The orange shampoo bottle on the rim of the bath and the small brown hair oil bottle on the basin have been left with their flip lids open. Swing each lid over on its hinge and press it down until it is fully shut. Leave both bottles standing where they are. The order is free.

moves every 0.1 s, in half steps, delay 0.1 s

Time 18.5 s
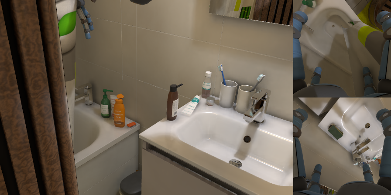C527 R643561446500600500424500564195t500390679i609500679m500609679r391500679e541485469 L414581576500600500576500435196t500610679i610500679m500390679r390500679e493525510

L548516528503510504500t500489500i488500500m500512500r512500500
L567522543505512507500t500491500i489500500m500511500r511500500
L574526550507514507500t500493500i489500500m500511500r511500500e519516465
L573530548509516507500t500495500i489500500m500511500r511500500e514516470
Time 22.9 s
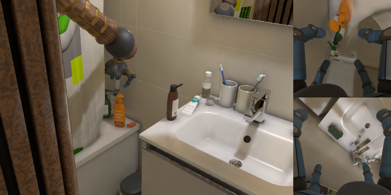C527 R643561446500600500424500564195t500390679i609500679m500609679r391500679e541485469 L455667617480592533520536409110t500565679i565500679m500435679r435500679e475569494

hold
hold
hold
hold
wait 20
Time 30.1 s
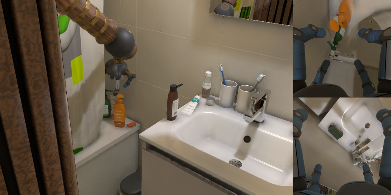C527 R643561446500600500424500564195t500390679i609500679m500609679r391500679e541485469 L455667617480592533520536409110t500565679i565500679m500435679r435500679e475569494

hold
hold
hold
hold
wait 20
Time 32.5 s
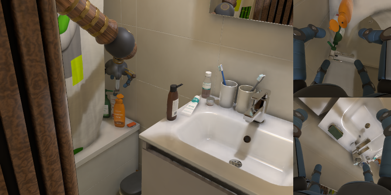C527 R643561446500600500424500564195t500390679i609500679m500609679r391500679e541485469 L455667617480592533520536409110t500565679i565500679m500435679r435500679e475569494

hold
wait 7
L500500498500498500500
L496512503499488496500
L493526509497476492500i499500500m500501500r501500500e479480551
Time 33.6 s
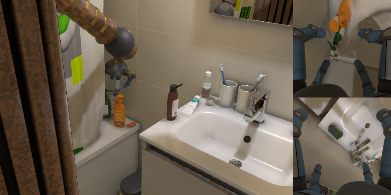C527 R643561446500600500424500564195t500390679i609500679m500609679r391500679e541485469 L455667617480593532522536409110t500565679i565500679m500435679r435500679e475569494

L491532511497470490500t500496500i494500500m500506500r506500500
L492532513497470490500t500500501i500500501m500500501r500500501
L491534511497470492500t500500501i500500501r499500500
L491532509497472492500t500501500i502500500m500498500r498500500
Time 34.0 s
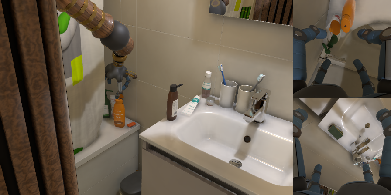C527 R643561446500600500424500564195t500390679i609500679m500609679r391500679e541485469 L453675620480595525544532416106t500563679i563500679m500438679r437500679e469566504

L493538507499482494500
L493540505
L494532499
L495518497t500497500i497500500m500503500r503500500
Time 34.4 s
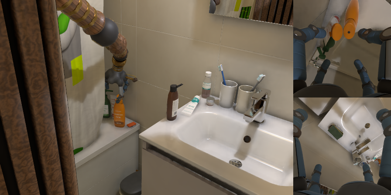C527 R643561446500600500424500564195t500390679i609500679m500609679r391500679e541485469 L452684622479595522554530421108t500564679i564500679m500437679r436500679e459565515

L501506494t500498500
L505500493t500495499i492500499m500508499r507500499
L507498491504500499500t500496500i496500500m500504500r504500500
L505496491508500499500t500495500i495500500m500505500r505500500
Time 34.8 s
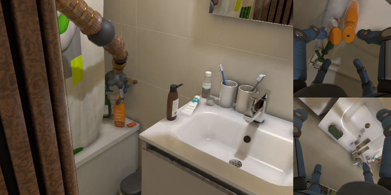C527 R643561446500600500424500564195t500390679i609500679m500609679r391500679e541485469 L452686622480595522554530421099t500560678i559500678m500441678r441500678e455565516

L505496489510500497500t500496500i496500500m500504500r504500500
L502496488512500496500t500495500i495500500m500505500r507500500
L502496486516502498500t500495500i495500500m500505500r505500500e529516460
L502496484520500497500t500496500i495500500m500504500r504500500
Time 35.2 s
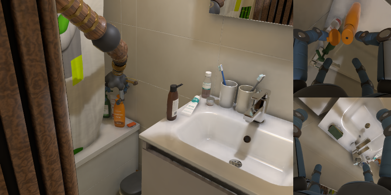C527 R643561446500600500424500564195t500390679i609500679m500609679r391500679e541485469 L453686620482594530554535424089t500554679i554500679m500446679r446500679e461569509

L502496484522500495500t500496500i495500500m500504500r504500500
L500498484522500495500t500496500i495500500m500504500r504500500
L500498486522500497500t500496500i501500500m500504500r504500500
L498500488522500497500t500496500i502500500m500504500r504500500
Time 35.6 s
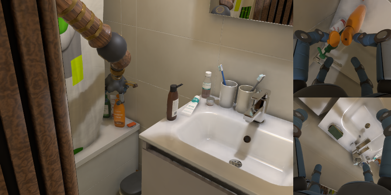C527 R643561446500600500424500564195t500390679i609500679m500609679r391500679e541485469 L454686618485588544556545430079t500549679i549500679m500451679r451500679e468574496

L498500488523500495500t500496500m500504500r504500500
L498502486523500495500t500496500m500504500r504500500
L500502486522500497500t500496500m500504500r504500500
L500502486522500497500t500496500m500504500r504500500
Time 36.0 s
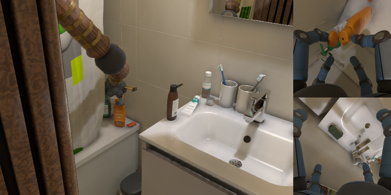C527 R643561446500600500424500564195t500390679i609500679m500609679r391500679e541485469 L454686616488580559557554438069t500544679i552500679m500456679r456500679e468581483

L500502488522500495500t500496500m500504500r504500500
L499502490520502495500t500496500m500504500r504500500
L499500492514502498500t500501500i499500500m500501500r501500500
L497498494506500499500t500497499i493500499m500505499r505500499
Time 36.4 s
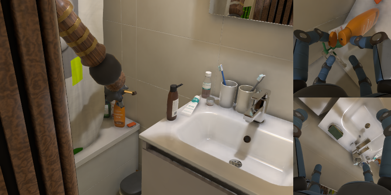C527 R643561445500600500424500564195t500390679i609500679m500609679r391500679e541485469 L455687615490571570559561447060t500539679i552500679m500460679r460500679e464587474

L495490497496500501500t500495498i489500497m500508497r508500497
L495482495490500501500t500494498
L495478493490500501500t500503501i494500501m500496501r496500501
L494480489492500501500
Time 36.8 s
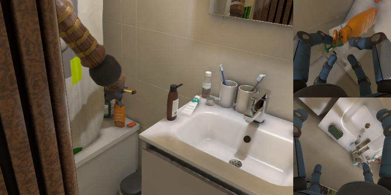C527 R643561446500600500424500564195t500390679i609500679m500609679r391500679e541485469 L454684614490573568559559445049t500535677i542500676m500467676r467500676e464587472

L496486484492500503500
L496490484492500503500
L497494490
hold
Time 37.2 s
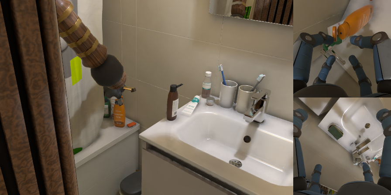C527 R643561445500600500424500564195t500390679i609500679m500609679r391500679e541485469 L453682611489576564557557442061t500540679i541500679m500460678r460500678e466587470

hold
hold
Li500501500
hold
L497498496
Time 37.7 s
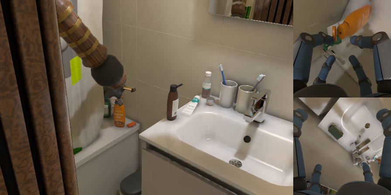C527 R643561446500600500424500564195t500390679i609500679m500609679r391500679e541485469 L453682611489576563557557441061t500540679i541500679m500460678r460500678e466587470

hold
hold
hold
hold
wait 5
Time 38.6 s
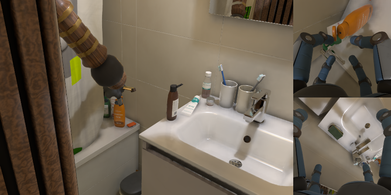C527 R643561446500600500424500564195t500390679i609500679m500609679r391500679e541485469 L453682611488576563557557441061t500540679i541500679m500460678r460500678e466587470

hold
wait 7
L499502494496498501500
L499506490492498501500
L499508490494498499500
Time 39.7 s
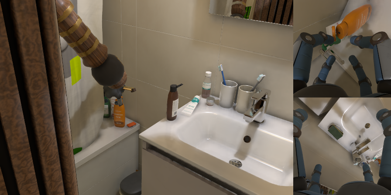C527 R643561446500600500424500564195t500390679i609500679m500609679r391500679e541485469 L453683610488578562558556441061t500540679i541500679m500460678r460500678e467586471

L497510490e506494511
L497512490
L499512492
L497516494
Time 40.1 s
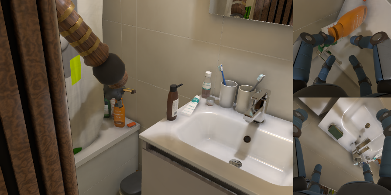C527 R643561446500600500424500564195t500390679i609500679m500609679r391500679e541485469 L453686609488579560558555440061t500540679i541500679m500460678r460500678e468586471

L497520496
L497526496
L496528499
L494526499i498509501
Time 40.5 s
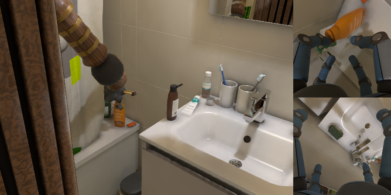C527 R643561445500600500424500564195t500390679i609500679m500609679r391500679e541485469 L454688608489578562559555441061t500540679i543491678m500460678r460500678e466586472

L492522499i497513501
L492512497i495516501
L491504495i494518501
L494498497i493518501
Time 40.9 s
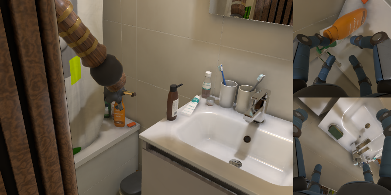C527 R643561445500600500424500564195t500390679i609500679m500609679r391500679e541485469 L454688609489577563559556441061t500540679i544491678m500460678r460500678e466587472

L494496497i494516500
L494494499i496514500
L496492499i498511500
L497488496
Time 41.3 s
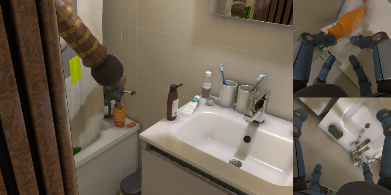C527 R643561446500600500424500564195t500390679i609500679m500609679r391500679e541485469 L453686609489578561559555441061t500540679i539503679m500460678r460500678e466587471

L499484496i500505500
L500472500i501505500
L498462502i502493500
L498458500i503491500
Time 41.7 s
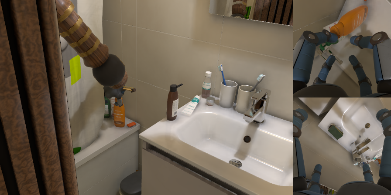C527 R643561446500600500424500564195t500390679i609500679m500609679r391500679e541485469 L453682609488579560558555440061t500540679i538511679m500460678r460500678e468586470

L498460498i502491500
L498474498
hold
hold
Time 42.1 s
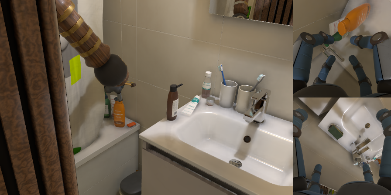C527 R643561445500600500424500564195t500390679i609500679m500609679r391500679e541485469 L453675609488579560558555440061t500540679i540501679m500460678r460500678e470585468

hold
hold
L500498498
hold
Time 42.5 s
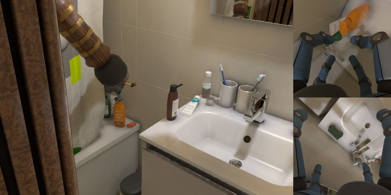C527 R643561446500600500424500564195t500390679i609500679m500609679r391500679e541485469 L453675609488579560558555440061t500540679i540501679m500460678r460500678e470585468

hold
hold
hold
hold
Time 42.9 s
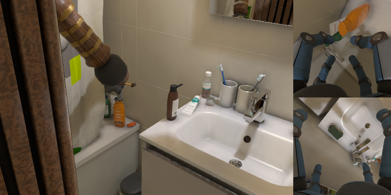C527 R643561446500600500424500564195t500390679i609500679m500609679r391500679e541485469 L453675609488579560558555440061t500540679i540501679m500460678r460500678e470585468

hold
L498498498
hold
hold
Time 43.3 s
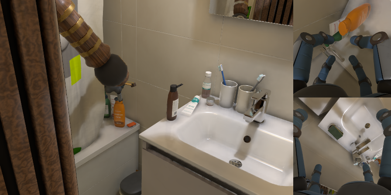C527 R643561446500600500424500564195t500390679i609500679m500609679r391500679e541485469 L453675609488579560558555440061t500540679i540501679m500460678r460500678e470585468

hold
hold
hold
hold
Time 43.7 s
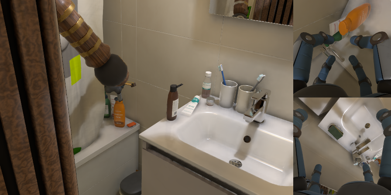C527 R643561446500600500424500564195t500390679i609500679m500609679r391500679e541485469 L453675609488579560558555440061t500540679i540501679m500460678r460500678e470585468

hold
hold
hold
hold
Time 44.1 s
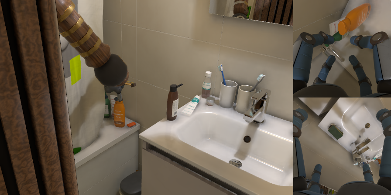C527 R643561446500600500424500564195t500390679i609500679m500609679r391500679e541485469 L453675609488579560558555440061t500540679i540501679m500460678r460500678e470585468

hold
hold
hold
hold
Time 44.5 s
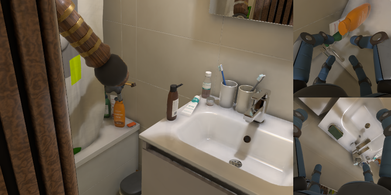C527 R643561446500600500424500564195t500390679i609500679m500609679r391500679e541485469 L453675609488579560558555440061t500540679i540501679m500460678r460500678e470585468

hold
hold
hold
hold
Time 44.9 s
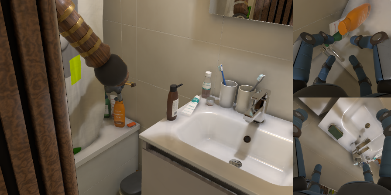C527 R643561446500600500424500564195t500390679i609500679m500609679r391500679e541485469 L453675609488579560558555440061t500540679i540501679m500460678r460500678e470585468

hold
hold
hold
hold
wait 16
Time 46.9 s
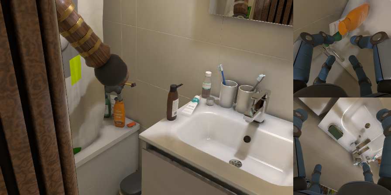C527 R643561446500600500424500564195t500390679i609500679m500609679r391500679e541485469 L453675609488579560558555440061t500540679i540501679m500460678r460500678e470585468

hold
hold
hold
hold
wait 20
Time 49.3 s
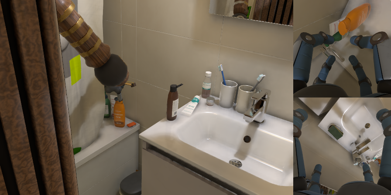C527 R643561446500600500424500564195t500390679i609500679m500609679r391500679e541485469 L453675609488579560558555440061t500540679i540501679m500460678r460500678e470585468

hold
hold
hold
hold
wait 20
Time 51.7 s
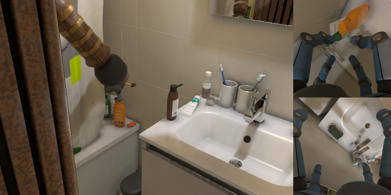C527 R643561446500600500424500564195t500390679i609500679m500609679r391500679e541485469 L453675609488579560558555440061t500540679i540501679m500460678r460500678e470585468

hold
hold
hold
hold
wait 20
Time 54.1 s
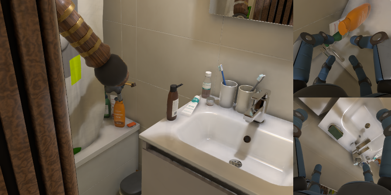C527 R643561446500600500424500564195t500390679i609500679m500609679r391500679e541485469 L453675609488579560558555440061t500540679i540501679m500460678r460500678e470585468

hold
hold
hold
hold
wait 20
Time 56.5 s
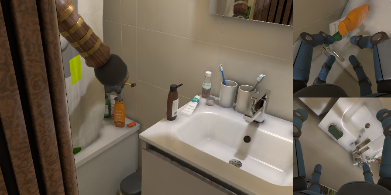C527 R643561446500600500424500564195t500390679i609500679m500609679r391500679e541485469 L453675609488579560558555440061t500540679i540501679m500460678r460500678e470585468

R498496498 L498496498e507490509
R498488498e506494497 L498488498e507482509
R498476498e506482497 L500478498e503474508
R497466496e506472499 L500468498e501464508
R497458496e506466497 L498458498e501458508
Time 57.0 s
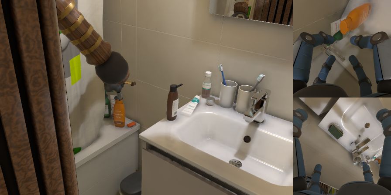C527 R643558446500600500424500564195t500390679i609500679m500609679r391500679e541482469 L453673609488579560558555440061t500540679i540501679m500460678r460500678e470582468

R498450498e506460497 L498448498e503456506
R498450498e506460497 L497450496e505456505
R500456498e506464497 L500458498e503456508
R500460498e506466499 L500460498e501458508
